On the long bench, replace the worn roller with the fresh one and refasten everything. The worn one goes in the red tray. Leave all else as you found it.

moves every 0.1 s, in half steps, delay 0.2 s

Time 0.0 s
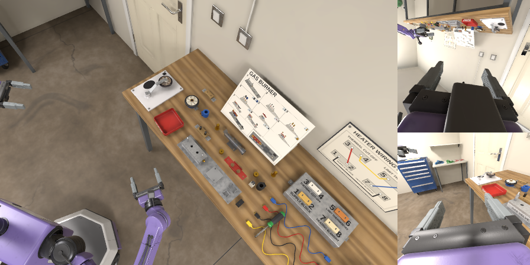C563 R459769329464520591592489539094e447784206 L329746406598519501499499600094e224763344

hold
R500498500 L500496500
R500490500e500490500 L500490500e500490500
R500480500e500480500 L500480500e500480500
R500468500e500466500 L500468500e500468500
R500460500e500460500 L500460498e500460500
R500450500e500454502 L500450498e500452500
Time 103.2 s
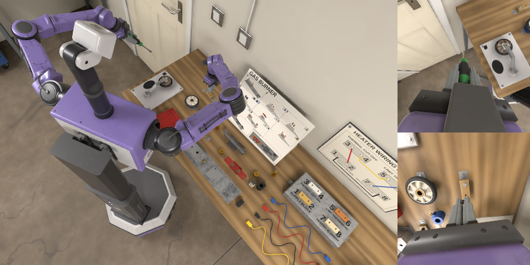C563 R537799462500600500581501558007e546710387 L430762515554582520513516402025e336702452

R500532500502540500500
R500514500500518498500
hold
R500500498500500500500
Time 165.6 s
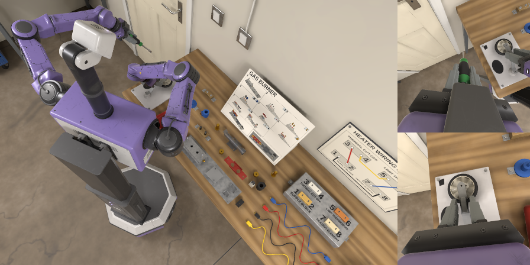C563 R463798473543582537565500424036e501710416 L430762515554582520513516402025e336702452

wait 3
R500492498
R500482498
R500474500
R500472500
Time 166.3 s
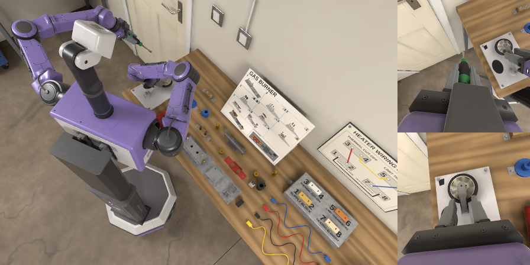C563 R463798473543582537565500424036e501709416 L430762515554582520513516402025e336702452

R506466499497494496500
R514460500493488493482
R540466499486484498500
R572480496477484506500
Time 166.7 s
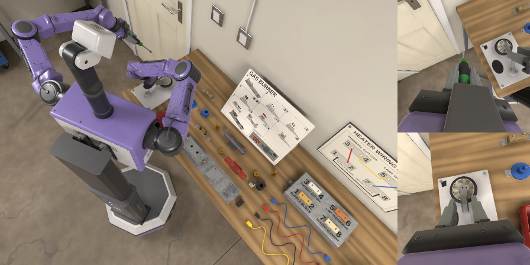C563 R463792473543582538567499426036e502704414 L429762515554582520513516402025e336702452

R600494493474484513500
R612500493472484515500
R614502493472484515500
R612502493474484515500
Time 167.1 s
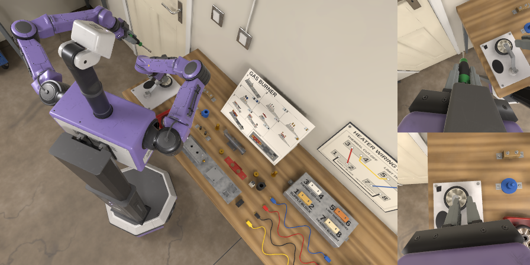C563 R477788472536588530575492434018e519702408 L429762515554581520513516402025e336702452

R608502494476482516500
R610502494477482518500
R612502493477482518500
R612504493479480520500
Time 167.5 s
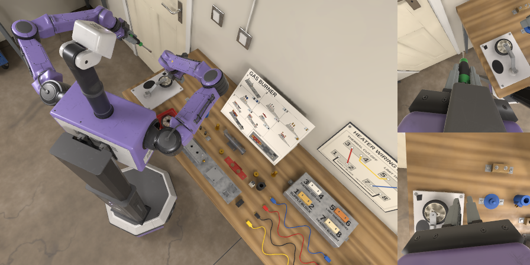C563 R498789471524596518583490445018e534704399 L429762515554582520513516402025e336702452

R610502494481480521500
R608504494481480521500
R592516495485478519500
R570534496488474514500
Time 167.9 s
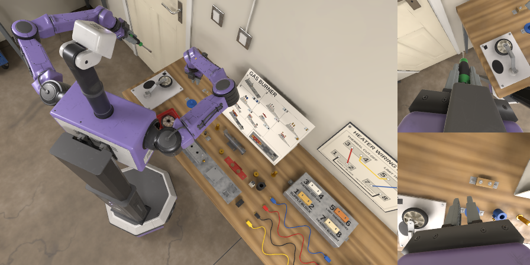C563 R522789470507600505591496458018e542707391 L430762515554582520513516402025e336702452

R542550497493470507500
R520560499496468503500
R506560499500470500500
R500554500502474500500
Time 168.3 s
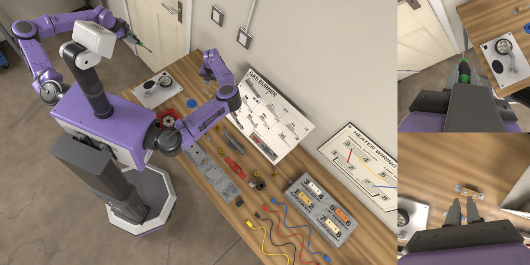C563 R532796469500600500596500473018e543713391 L430762515554582520513516402025e336702452

R500536500502484500500
hold
R500504500500498500500
hold
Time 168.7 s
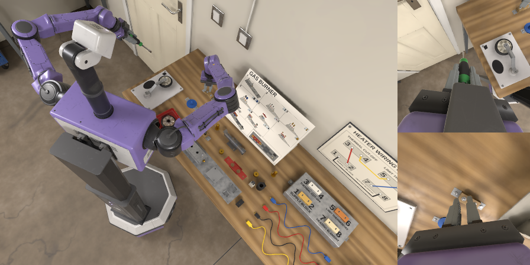C563 R533806469499600500599501488018e542717393 L430762515554582520513516402025e336702452

hold
hold
hold
R500506498
R499512496
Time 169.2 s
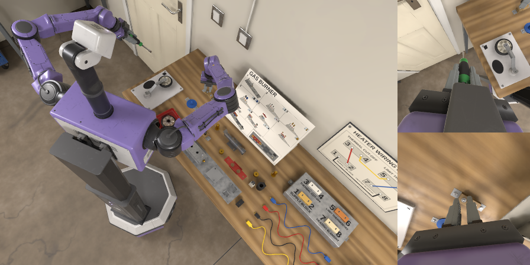C563 R532806469499600500599500488018e542717393 L430762515554582520513516402025e336702452

R499518496
R500516498
R498510500502500498500
R498504500
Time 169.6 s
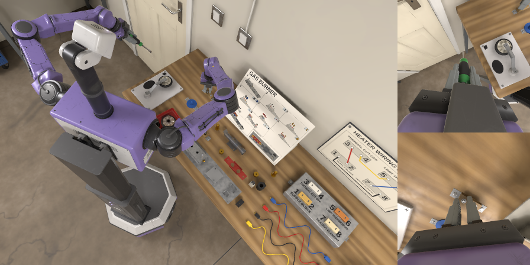C563 R532809469500600500599500488018e542719393 L430762515554582520513516402025e336702452

hold
hold
R502500498500500500488
hold
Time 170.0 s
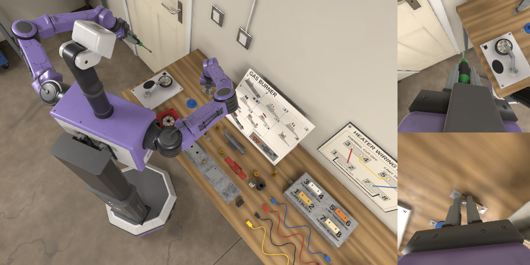C563 R532809469501600500599500488018e542719393 L430762515554582520513516402025e336702452

hold
R500500500
R500500500500500500497
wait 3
R500490500
R500478500500496500500
R500462500500474500500
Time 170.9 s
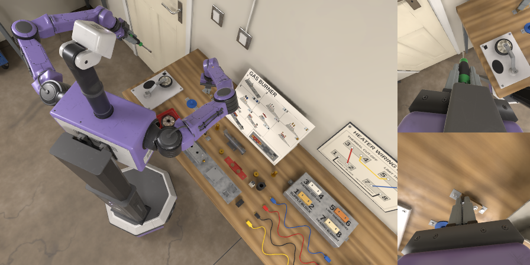C563 R532809469500600500599500488007e542719393 L430762515554582520513516402025e336702452

R498448500500444500500
R494428499500414500500
R482414503500398500500
R451428508498388500500
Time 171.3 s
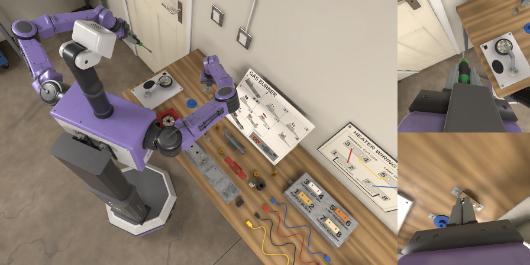C563 R532799469500600501598499519007e543713391 L430762515554582520513516402025e336702452

R419456514498386500500
R397482517498384500500
R392494518500386500500
R390498519500386500500
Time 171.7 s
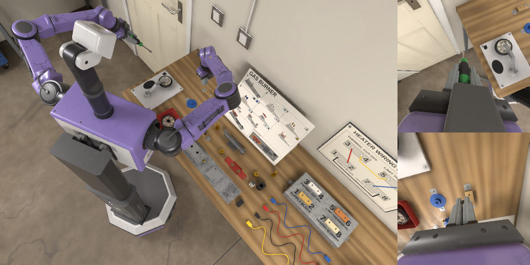C563 R519789471500600500559500580007e540707394 L430762515554582520513516402025e336702452

R391500516500386500500
R391500516500386500500
R392500518500386500500
R390500519500386502500
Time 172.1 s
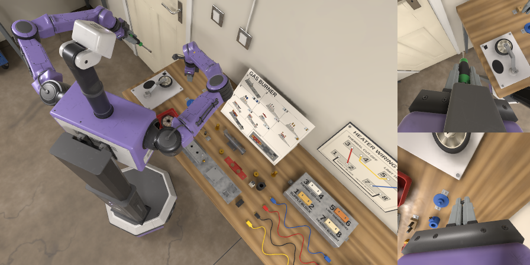C563 R498789474501600500488500599007e531707402 L430762515554582520513516402025e336702452

R392500518498386502500
R401504517500386500500
R415510514500388500500
R444524507500398500500
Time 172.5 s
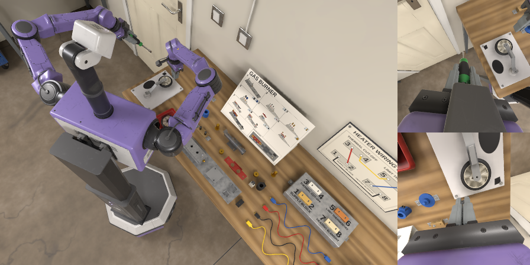C563 R480789478500600500430500571007e519708410 L430762515554582520513516402025e336702452

R472532503500416500500
R492526501500448502500
hold
hold
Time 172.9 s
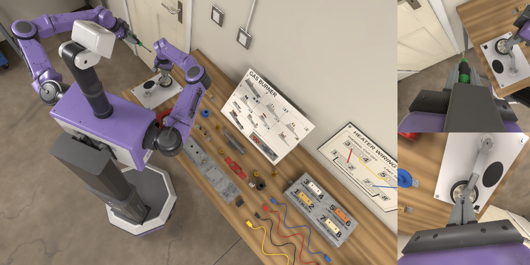C563 R470794479501600500401501517007e513711413 L429762515554582520513516402025e336702452

hold
hold
hold
hold
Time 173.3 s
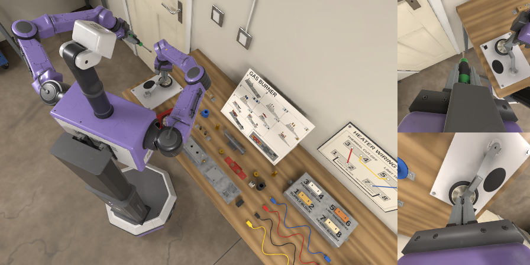C563 R470794479500600500401500512007e513712413 L430762515554582520513516402025e336702452

R502502500
R502506498
R502510498
R500512498
R500508500
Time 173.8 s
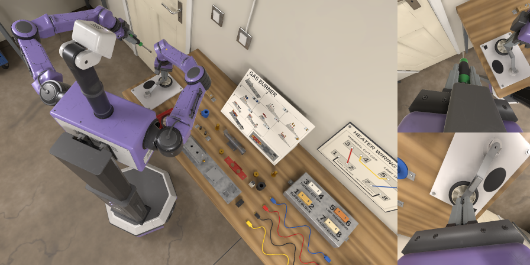C563 R471795479500600500401500512007e513712413 L430762515554582520513516402025e336702452

hold
R500500500
hold
hold
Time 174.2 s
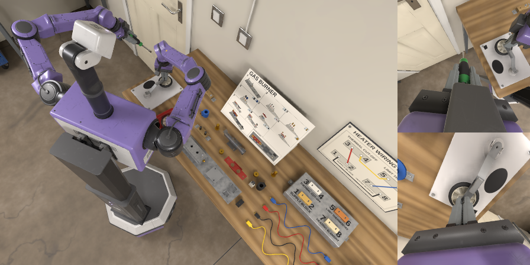C563 R471796479500600500401500512007e513713413 L430762515554582520513516402025e336702452

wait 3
R500500502502544500500
R500500502502588500500
R500500502500616500500
R500500502500622500500
R500500500500622500500
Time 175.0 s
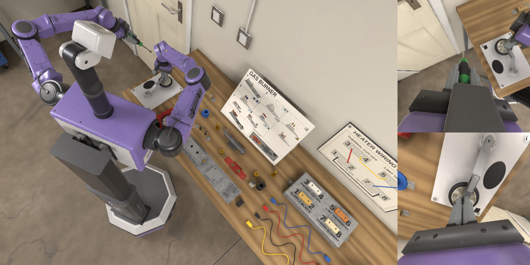C563 R470796479500600500416500554007e513713413 L430762515554582520513516402025e336702452

R502500500500622500500
R502500500500622500500
R502500500500622500500
R502500500500622498500
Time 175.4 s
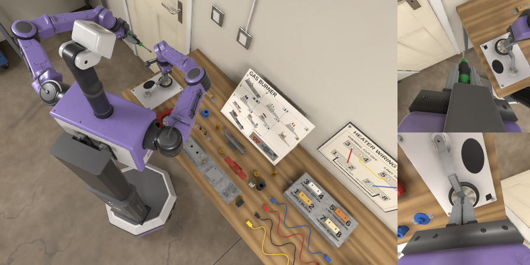C563 R470796479500600500471500596007e513714413 L429762515554582520513516402025e336702452

R502500500500622498500
R502500500500622500500
R502500500502622500500
R502500498500622500500
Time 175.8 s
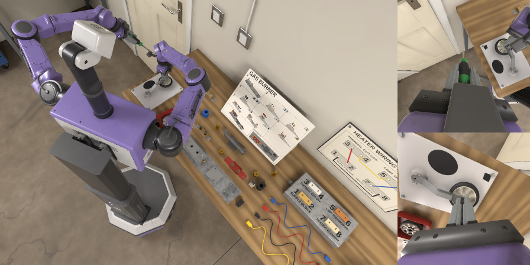C563 R470797479500600500548500587007e514715413 L429762515554582520513516402025e336702452

R502500498500622500500
R502500498500622500500
R502500498500622498500
R500500498500622500500
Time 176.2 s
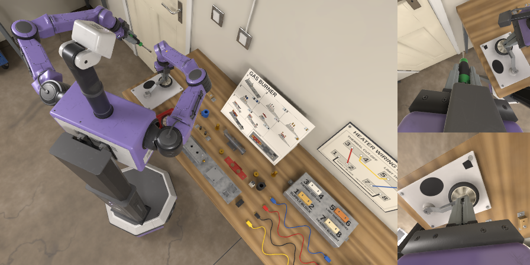C563 R471797480500600500599500516007e514716412 L429762515554582520513515402025e336702452

R500500498500622500500
R500500498500622500500
R500500498500622500500
R500500498500622500500
